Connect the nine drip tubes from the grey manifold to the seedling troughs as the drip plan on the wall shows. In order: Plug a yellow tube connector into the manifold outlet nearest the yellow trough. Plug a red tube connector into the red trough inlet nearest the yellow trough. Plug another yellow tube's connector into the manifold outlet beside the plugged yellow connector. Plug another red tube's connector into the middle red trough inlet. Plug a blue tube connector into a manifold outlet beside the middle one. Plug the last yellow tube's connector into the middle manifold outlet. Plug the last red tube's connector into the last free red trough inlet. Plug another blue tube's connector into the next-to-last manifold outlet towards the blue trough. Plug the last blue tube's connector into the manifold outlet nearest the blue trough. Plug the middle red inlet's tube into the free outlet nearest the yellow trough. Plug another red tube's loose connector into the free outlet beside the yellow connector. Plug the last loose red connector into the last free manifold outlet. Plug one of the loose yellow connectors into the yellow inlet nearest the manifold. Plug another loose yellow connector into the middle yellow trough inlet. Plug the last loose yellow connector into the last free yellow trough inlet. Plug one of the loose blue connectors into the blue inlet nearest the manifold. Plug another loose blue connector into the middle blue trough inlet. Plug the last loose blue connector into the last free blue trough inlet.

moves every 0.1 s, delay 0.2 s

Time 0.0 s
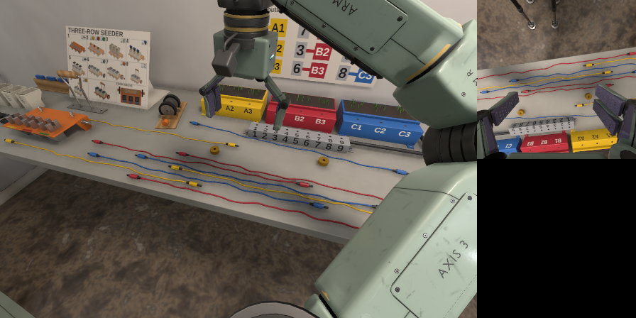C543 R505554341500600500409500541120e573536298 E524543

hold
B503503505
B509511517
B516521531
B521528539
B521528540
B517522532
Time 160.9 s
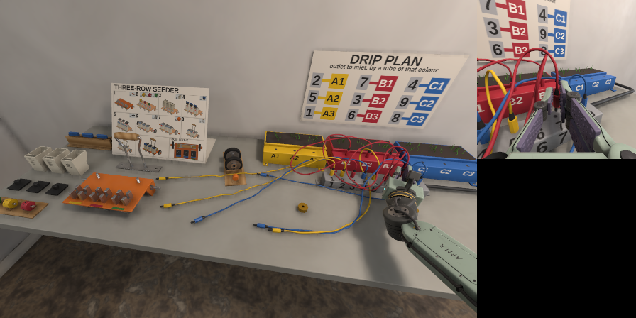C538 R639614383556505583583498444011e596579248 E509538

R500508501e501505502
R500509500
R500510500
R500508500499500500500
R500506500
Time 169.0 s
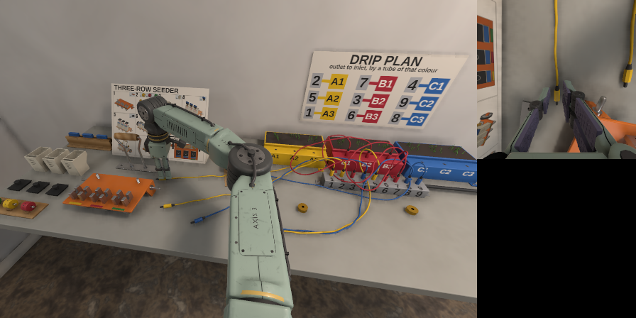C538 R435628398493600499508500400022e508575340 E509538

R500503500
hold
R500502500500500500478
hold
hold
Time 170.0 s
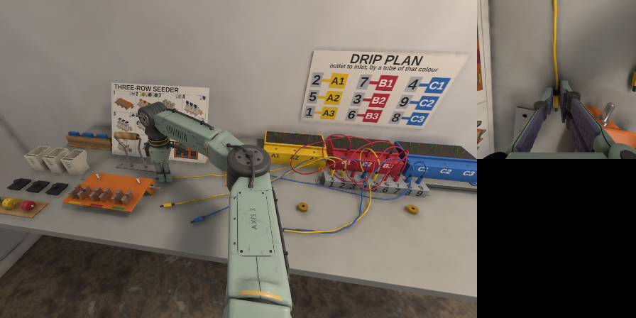C538 R434631398493600499508499400012e508576341 E509538

R501489501
R501468501
R501462500
R500478500
R500496500500500500500
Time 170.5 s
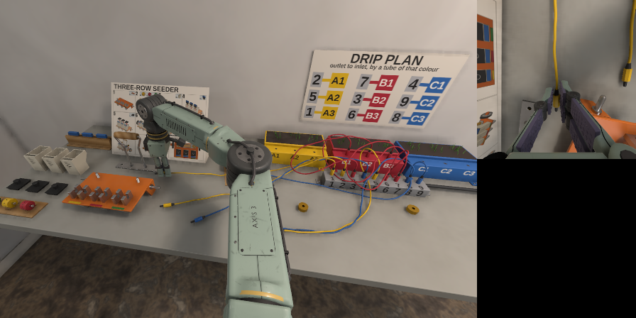C538 R435623398493600499508500400011e508573340 E509538

hold
hold
R500500500
R500494500
R501482500
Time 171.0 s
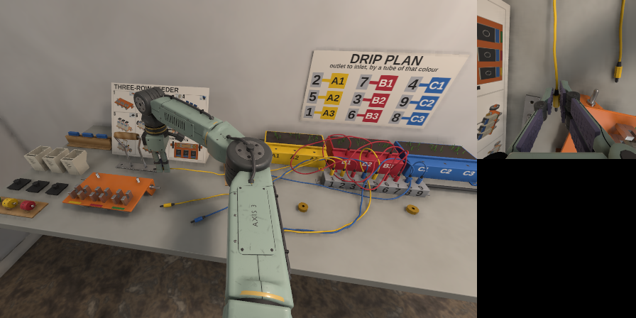C538 R435620398493600499508500400011e507571340 E509538

R504468498500499500500e502481497
R510458495500498500500e506477497
R523456494500494500500e518478495
R537460492500490500500e530481494
R549468493500487497500e535483492
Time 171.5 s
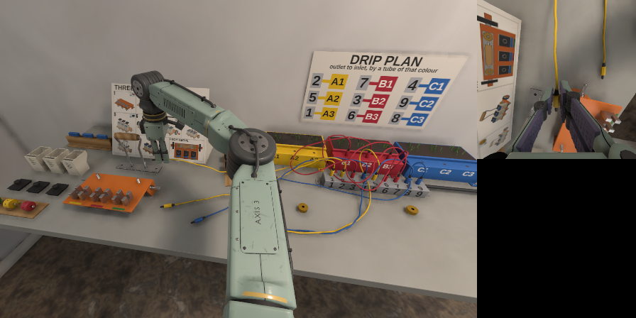C538 R438606397493600499511500401011e508565339 E509538

R555477495501487492500e532485491
R560485498503487485500e529484489
R562490500506487480500e527482488
R564493501508488477500e528481486
R564495503510489476500e530481483
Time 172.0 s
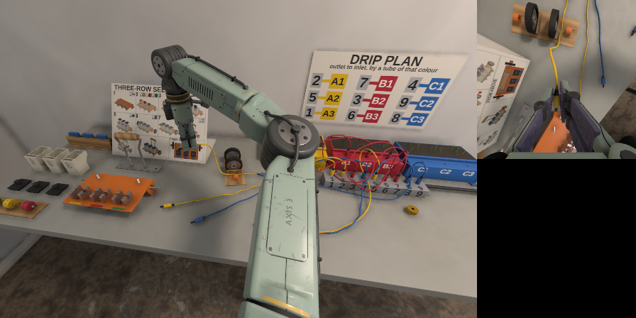C538 R466592394507600503534501406011e525555335 E509538

R565496505511489475500e532482480
R565497506513488475500e533483478
R564498507514488476500e534484475
R563499508515489476500e535486472
R563501508517489477500e538498474
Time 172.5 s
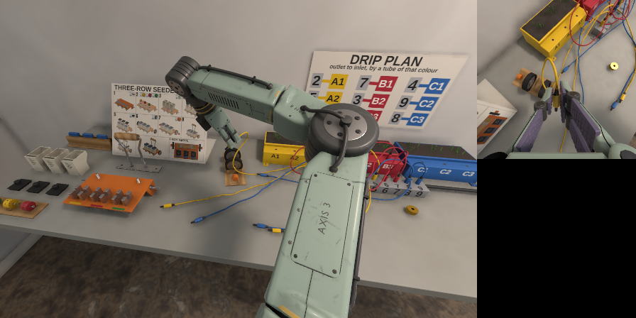C538 R500590396545584529554500416011e542546325 E509538

R560502509517489478500e540508474
R562504511519488478500e544518472
R561504512520488480500e543524470
R559505513520488482500e542527467
R559508514520487482500
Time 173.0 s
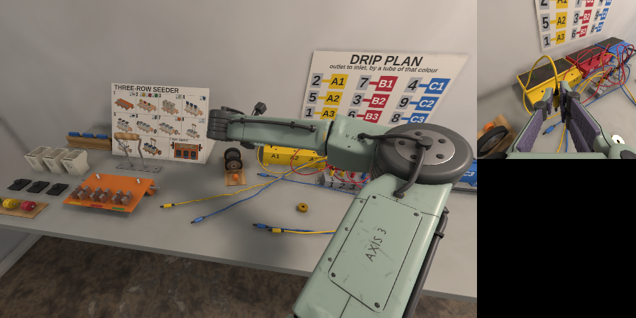C538 R534591401563545563571499429011e564546310 E509538

R556512514518486486500
R554517516513485491500
R551522518508485495500
R540526519503486498500
R530526519500490500500
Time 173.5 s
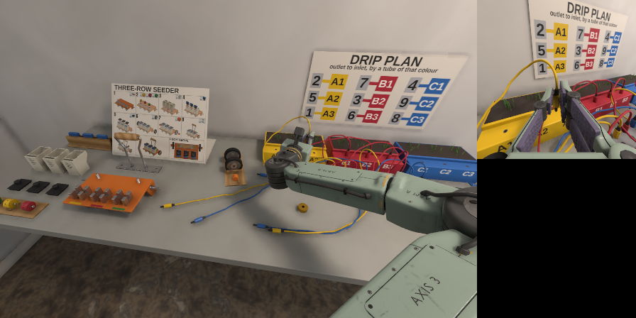C538 R565597409551508585586498449011e583558291 E509538

R519522518500495500500e502515502
R510514513
R503506507
hold
hold
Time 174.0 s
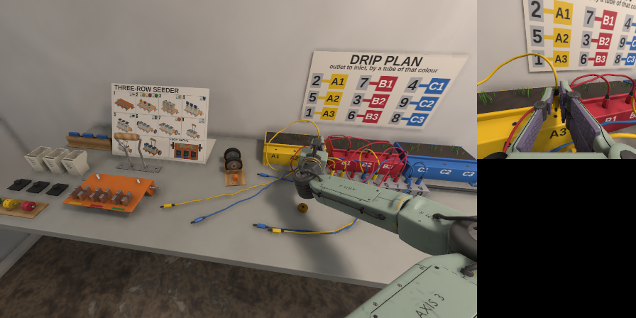C538 R576608417540506591591498460011e587567286 E509538

hold
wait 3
R501499500
hold
hold
hold
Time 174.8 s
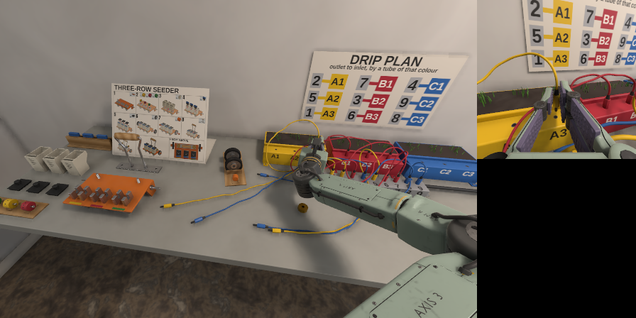C538 R577608417541506591591498459011e587568287 E509538

R499505500
R499510501
R499511501
R500510500499499500500
R500509500
R500508500499500501500
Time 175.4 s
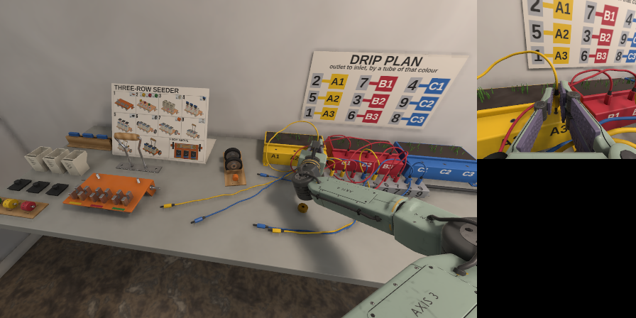C538 R576611418541506591591498459011e587570288 E509538

R500507500
hold
hold
R500512501498500501500
R500519501497500501500
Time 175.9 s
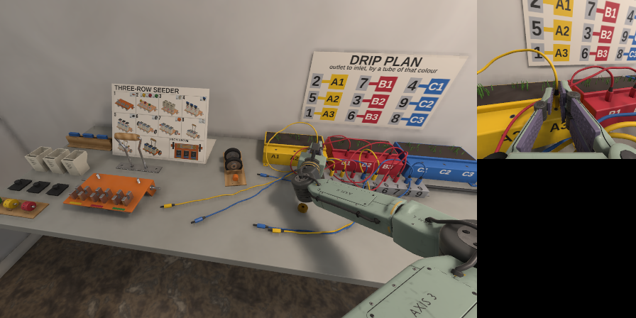C538 R576613418540506591592498460011e587571288 E509538

R500524501496500502500
R501529501495500503500
R501528501494500503500
R501524501
R500517501495500502500
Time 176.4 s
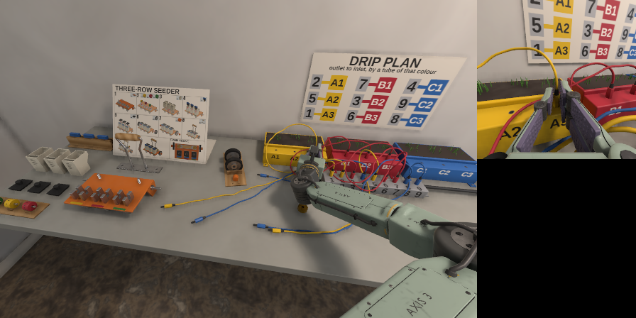C538 R577616419541506591591498459011e587574290 E509538

R500509501496500502500
R500503500498500501500
R500497500500499500500
R500496500
hold
